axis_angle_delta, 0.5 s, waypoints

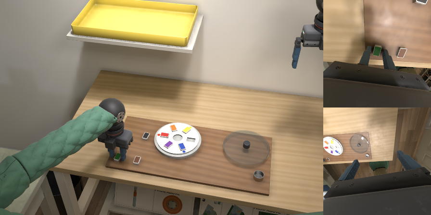R 739 -115 386, 0 0 -100, 0 -100 0, 110. L 662 499 31, 0 0 -100, -30 -95 0, 33. Camera -256 251 1096, 74 7 -67, 7 -100 -2

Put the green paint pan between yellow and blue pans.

right position: 0.0 0.0 0.0; rotation: 0.77 -0.64 -0.06 0.1
left position: 0.1 0.0 -0.1; rotation: 0.62 -0.78 0.03 0.5; gripper: 1.6
